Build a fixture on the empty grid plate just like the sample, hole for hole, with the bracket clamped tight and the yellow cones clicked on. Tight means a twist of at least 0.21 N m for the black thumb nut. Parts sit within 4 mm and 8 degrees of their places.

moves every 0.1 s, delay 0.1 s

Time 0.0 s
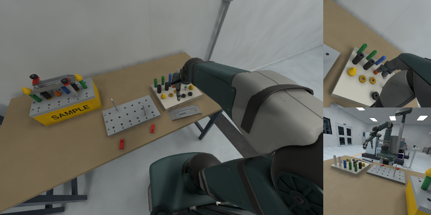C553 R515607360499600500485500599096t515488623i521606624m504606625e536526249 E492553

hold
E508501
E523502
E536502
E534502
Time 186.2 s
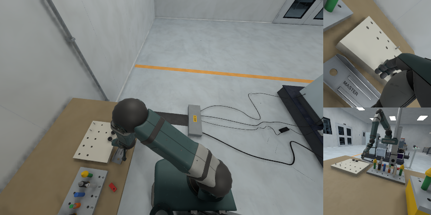C554 R425704315504599512405500530088t515495624i524599626m506598626e473566293 E500554

hold
hold
R499510500
R498520499500500501500
R498525499
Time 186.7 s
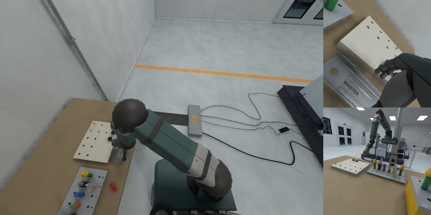C554 R424707315504599512405500530088t515495624i524599626m506598626e471570293 E500554

R500523500
R501514500
R501505500
hold
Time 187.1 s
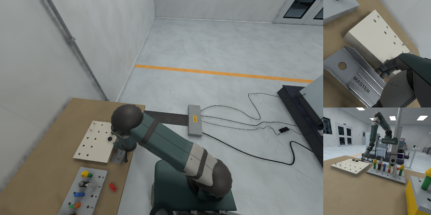C554 R424714315503599512405500530088t515495624i524599626m506598626e469576295 E500554

hold
R500500500t500507501i500496500m500496500
hold
Rt500506500i500496500m500496500
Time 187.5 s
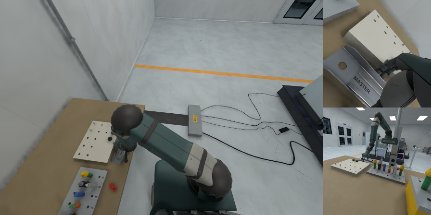C554 R424714315503599512405500530080t515500625i524595626m506595626e469576295 E500554

Rt500503500i500497500m501496500
Rt500503500i500496500m501496500
Rt500504500m500495500
Ri500496500m500495500
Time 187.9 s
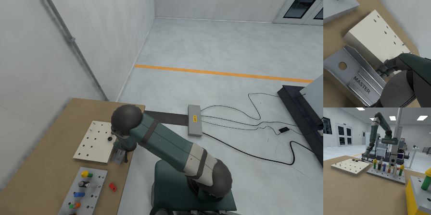C554 R424714315503599512405500530071t516504625i524591626m507590626e469576295 E500554

Rt500503500i500497500m500495500
Rt500499500i500496500m500500499
hold
Rt500504500i500499500m500497500
Rt500514500i499495500m500492500
Rt501523498i499490500m500488499
Rt501524498i499489500m500488498
R500498500t501524497i499488499m499487498
R500492500
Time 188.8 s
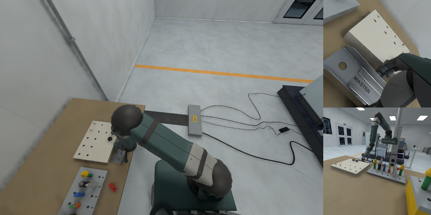C554 R424714315503599512405500530065t515508625i524587626m507587625e469576295 E500554

R499483500
R497474499m500487498
R493467498500499500500
R483463496500498500500
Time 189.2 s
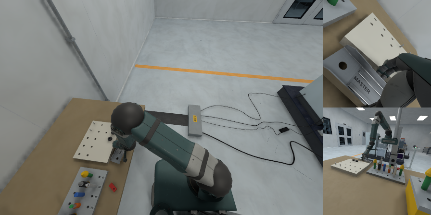C554 R423707314503599512405500530065t516508625i524587625m506587625e472568292 E500554

R472462494500496500500
R465462493500495500500
R463462492500495500500
R462462491500496500500
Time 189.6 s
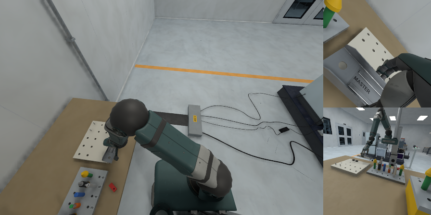C554 R411691312503599512403500524065t516508625i524587625m506587625e476559286 E500554

R461462491500496500500
R461463491500496500500
R462466491500496500500
R467471492500497501500
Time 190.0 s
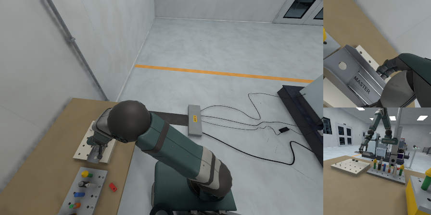C554 R395676309503599512402500518064t516508625i524587625m506587625e477556281 E500554

R475478493500498501500
R487487496
hold
R500498499
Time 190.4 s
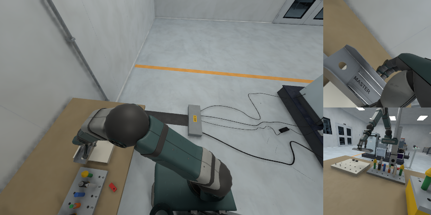C554 R386669307502599512401500515064t516508625i524587625m506587625e476556280 E500554

R500499499
hold
B493500500
B482500501
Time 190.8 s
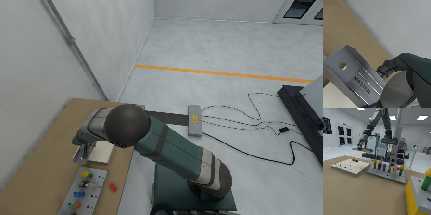C554 R386669306501599512401500515064t516508625i524587625m506587625e476556279 E500554

B469500502
B458500503
B448500503
B441500504
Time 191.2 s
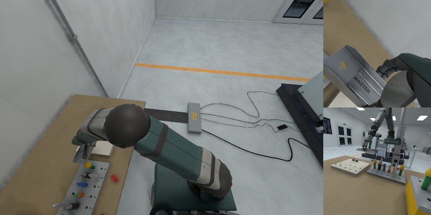C554 R386669306501599512401500515064t516508625i524587625m506587625e476556279 E500554

Rt499524497i500488500 B436500504
B435500504
B436500503
B441500503
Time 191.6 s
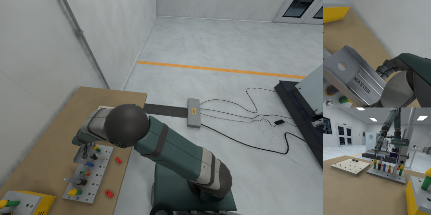C554 R386669307501599512401500515064t514508624i524587625m507587625e476556280 E500554

B448500502
B458500502
Rt502524498 B470500501
B482500501
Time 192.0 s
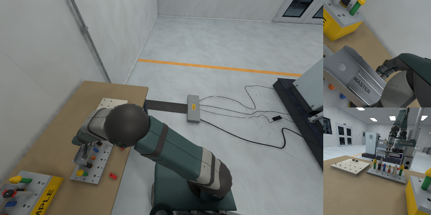C554 R386668307501599512401500515064t514507624i524587626m507587625e476556281 E500554

hold
hold
hold
hold
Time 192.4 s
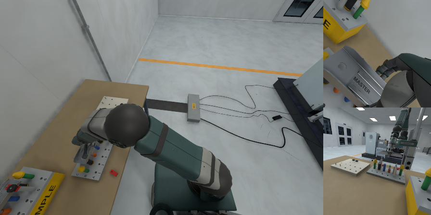C554 R386669306501599512401500515065t515507625i524587626m507587625e476556279 E500554

hold
hold
hold
R495504501
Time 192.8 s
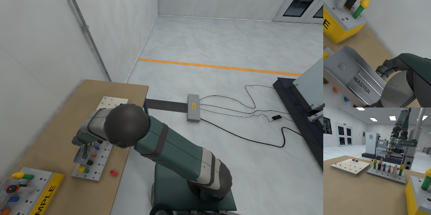C554 R386669307501599512401500515065t515507625i524587626m507587625e476556280 E500554

R489510502
R485518504
R484524504
R489523503t502525497
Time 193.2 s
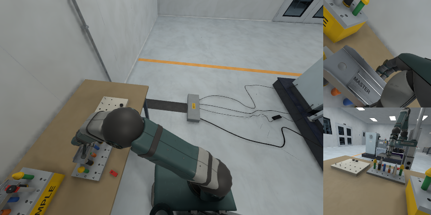C554 R380676308502599512401500515065t515507625i524587626m507587625e471564281 E500554

R494518501
R498510500
R500505499
R500501499
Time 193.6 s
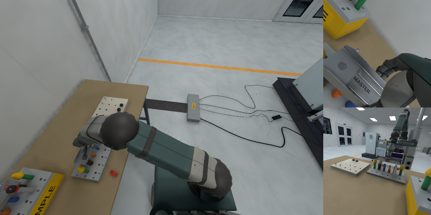C554 R378682308501599512401500515064t515508625i524587626m507587625e468569282 E500554

hold
R500499500500500500500
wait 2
R501500498
R501502498499501501500
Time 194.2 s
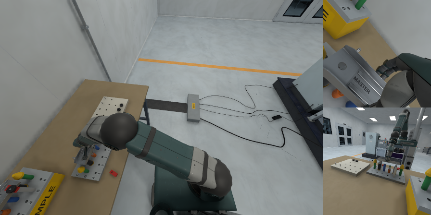C554 R378682308502599512401500515064t515508625i524587626m507587625e468569282 E500554

R501504498
R500505499500500500500
R500505500
R501504501
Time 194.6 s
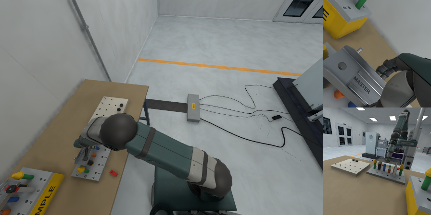C554 R378685308501599511401499516064t515508625i524587626m507587625e467570282 E500554

R501504501
R501504500
R500504500
R500504500
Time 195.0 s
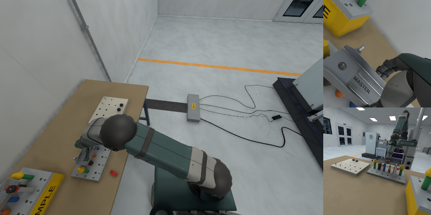C554 R378687308501599511401499516064t515508625i524587626m507587625e466572282 E500554

R500504500
R500504499
R500505499
R501505499t503524497
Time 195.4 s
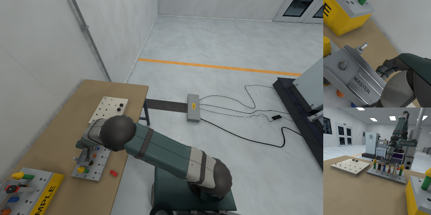C554 R378690308501599511401499516064t515508625i524587626m507587625e465574283 E500554

hold
hold
hold
R500501500t501521498i499490500m499489498
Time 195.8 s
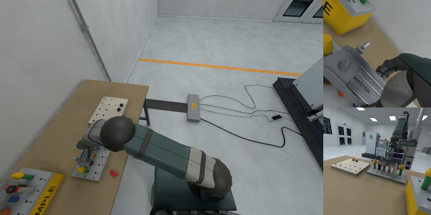C554 R378691308501599511401499516065t517507625i524587626m507587625e465574283 E500554

Rt500509500i499496500m500495499
Rt500499500i500501500m500501500
Rt500497500i500503500m500503500
Rt500496500i500505500m500505500
Rt500492500i500508500m500509500
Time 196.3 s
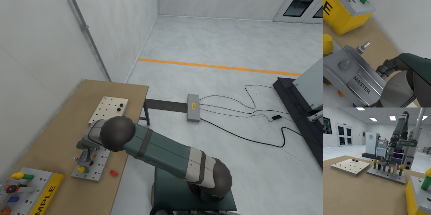C554 R378691308501599511401499516071t516504625i524590626m507590625e465574283 E500554

Rt499493500i500505500m500506500
Rt499496500
R500499500t499500500
R501491500m500499500
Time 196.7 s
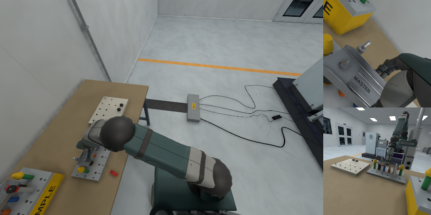C554 R378691308501599511401499516083t516498625i524595626m507596625e465574283 E500554

R503481501500501500500
R511478504498504501500
R520480507497507501500
R525486509496508501500
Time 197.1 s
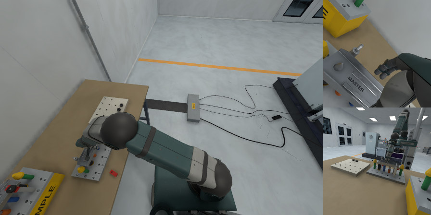C554 R383683309500600509402499521082t515498625i524595626m507595625e469567283 E500554

R526492510496509501500
R518497508497507501500
R508499503
hold
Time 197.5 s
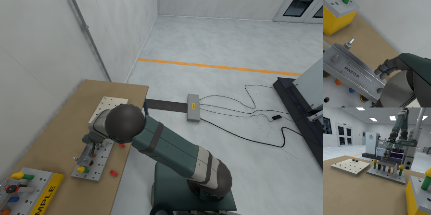C554 R390681312499600505405498530082t515498625i524595626m507595625e473562284 E500554

hold
R500500501
Rt500499500i499501500m500497500
Rt500497500i497505500m499482494
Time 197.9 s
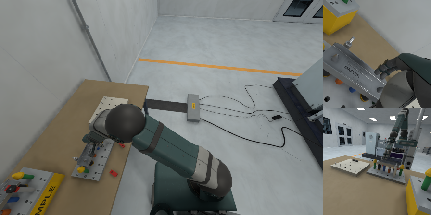C554 R390681312500600505405498530082t515498625i524595626m507594625e473562284 E500554

Rt500493499i494508499m498458477
Rt500491498i493508498m499457460
Rm501472458
Rt500496499
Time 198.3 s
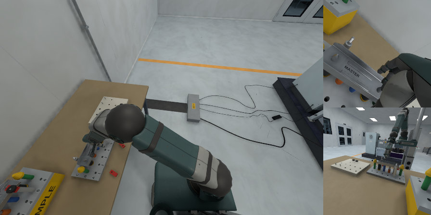C554 R390681312500600505405498530071t515490623i517605624m505546586e473562284 E500554

Ri499501500
Rm501499497
hold
R501499500t500506502i499497501
R507496502499502500500t500518502i499489502
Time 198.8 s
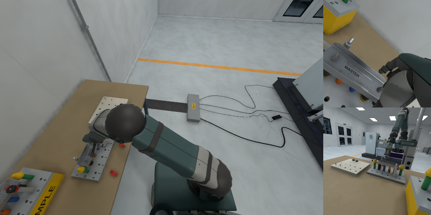C554 R390681312500600505405498530072t515488623i516606624m506544575e473562284 E500554

R516493506498505501500i500489501
R526489510496509502500i500487500
R534487513494512502500t500499500i500498500
R536490513494513502500t500509500i500489501m500500498
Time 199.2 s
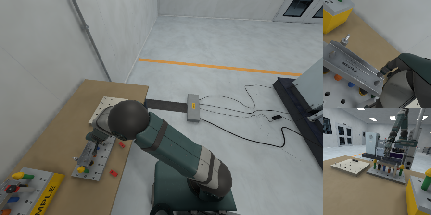C554 R398678314498600501408498539047t515505625i515591625m507544575e479555285 E500554

R534498513495513502500t500502500i500497500m500500499
R529513511496511501500t501511500i501489500m500500498
R523529510496509501500t500497499i500502499m500500501
R519541509497507501500
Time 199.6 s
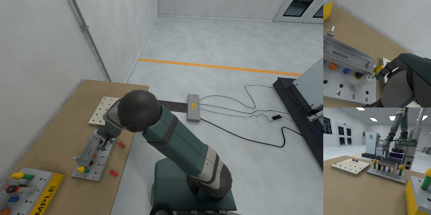C554 R411680319495600494416499555037t516511625i516583626m507544573e481554289 E500554

R518547507498506501500
R517545507498506501500
R514540506498505501500
R510531504499504501500
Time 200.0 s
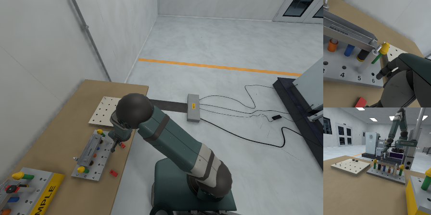C554 R418698322492599491422500562045t515506624i515587625m507544574e475566296 E500554

R506522503
R503512502500501500500
R501506501
R501503500
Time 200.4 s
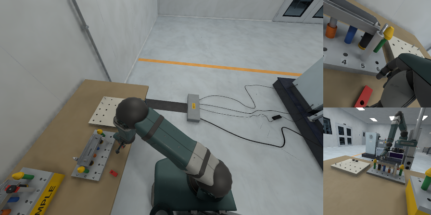C554 R420707322492599490424500565045t515506624i515587625m507544574e473571298 E500554

hold
hold
hold
R500508500
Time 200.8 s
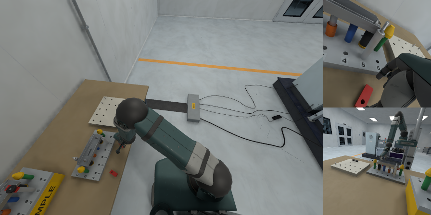C554 R420707322492599490424500565045t515506624i515587625m507544574e473572298 E500554

R500517500
R500520500
R500519500
R501512499
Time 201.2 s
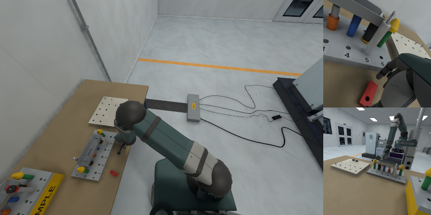C554 R420715322492599490424500565045t515506624i515587625m507544574e470578300 E500554

hold
hold
Rt500506500i500494500
hold
Rt500506500i500494500
